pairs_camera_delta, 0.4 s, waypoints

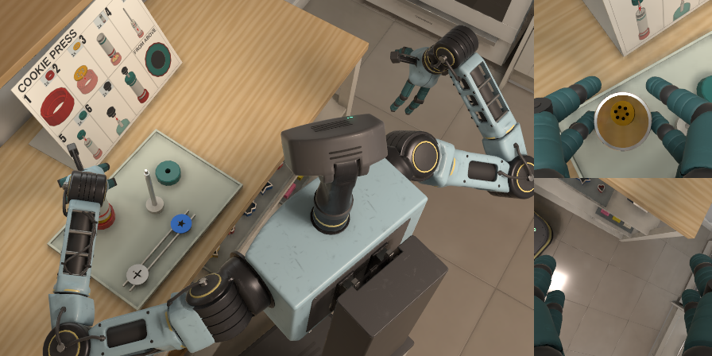R 312 -221 1649, -29 18 94, 10 -97 22, 112, tips 19 -66 131, 19 66 131, -19 66 131, -19 -66 131. L -400 8 1612, -24 -6 97, 91 -35 20, 38, tips 19 27 131, 19 -27 131, -19 -31 132, -19 30 131. Base. Camera 1584, 1 -49 -87

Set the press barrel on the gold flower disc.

R: position x=+1 y=+0 z=+0 | L: position x=-2 y=-1 z=+1 rotation rx=+0.2 ry=-0.4 rz=+0.0 grip=+1 thumb thumb_x=+0 thumb_y=+0 thumb_z=+0 index index_x=+0 index_y=+0 index_z=+0 middle middle_x=+0 middle_y=+25 middle_z=-7 ring ring_x=+0 ring_y=-25 ring_z=-8 | base forward=+0 left=+0 turn_left=+0.0
